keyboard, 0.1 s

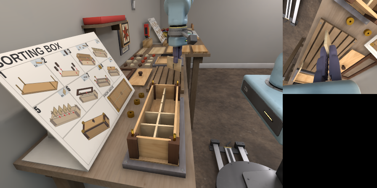R 127 167 600, 0 100 0, -86 0 -51, 4. Base. Camera 297, -3 46 89, 100 7 0

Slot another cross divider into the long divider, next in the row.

> a7 s22 q5 x4
